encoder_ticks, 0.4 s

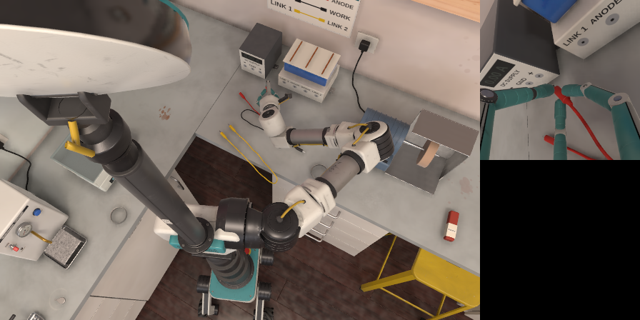R joints 84 45 -125 114 -1 -56 -70, 675 -118 974, 82 13 -56, -55 -8 -83, 12, tips 0 -15 199, 9 4 202, -10 6 202. Torso joints 450. Base. Camera -176 -207 2282, 37 12 -92, 11 -99 -8
3006,2560,628,3343,2031,1414,1252,12,0,-15,199,9,4,202,-10,6,202,450,0,0,2048

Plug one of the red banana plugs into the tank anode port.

2970,2518,654,3389,2133,1116,1371,10,0,-16,200,-9,3,197,8,4,196,451,0,0,2048
